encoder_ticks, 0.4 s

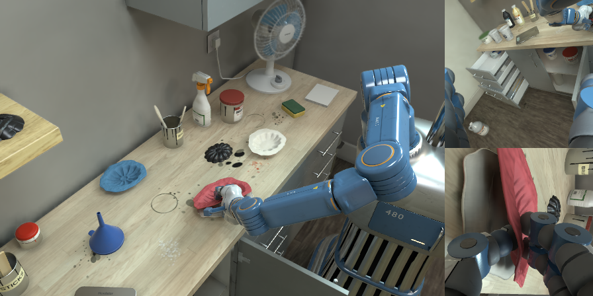R joints -16 91 -74 93 13 43 115, 349 -490 63, -51 -63 -58, -48 -35 80, 0, tips 0 -9 112, 15 8 115, -15 10 116. L joints 3 11 -18 146 91 60 -100, 376 95 331, 51 -83 -23, -82 -39 -42, 115, tips 0 72 116, 15 -71 117, -15 -71 117. Torso joints 203. Camera 1006 -164 912, -67 -34 -66, -46 89 1
1871,3081,1203,3103,2201,2539,3351,0,0,-9,112,15,8,115,-15,10,116,2084,2169,1841,3711,3089,2731,913,115,0,72,116,15,-71,117,-15,-71,117,203

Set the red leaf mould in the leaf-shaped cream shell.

1902,2917,1279,3198,2259,2377,3259,0,0,-1,107,15,4,113,-12,5,113,2084,2169,1841,3711,3089,2730,913,115,0,72,116,15,-71,117,-15,-71,117,203
